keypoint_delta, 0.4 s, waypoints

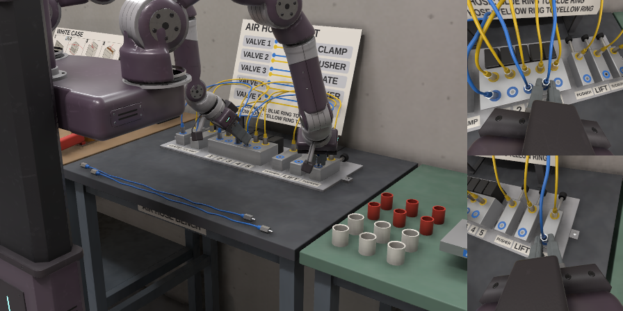R 205 553 1470, 13 72 68, 98 0 -19, 13. L 17 544 1629, 61 72 34, 49 0 -87, 13. Base. Camera 621, -1 34 94, 100 2 0

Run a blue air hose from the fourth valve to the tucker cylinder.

R498511499514500498487500503 L497512499494499512507499489 B500500500
